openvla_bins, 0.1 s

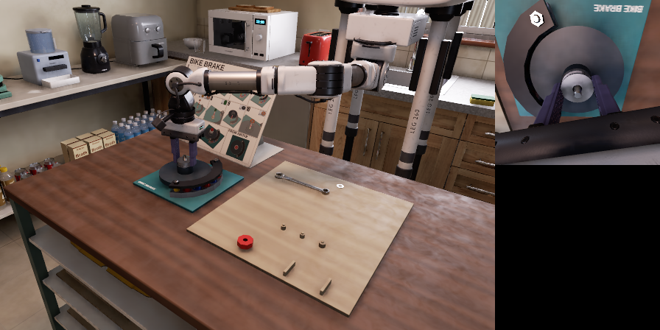R -177 -15 1020, -3 89 46, -93 -19 31, 42. Base. Camera 536, 2 -89 -46

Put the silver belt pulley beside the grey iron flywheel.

128 128 128 128 128 128 120 128 128 128
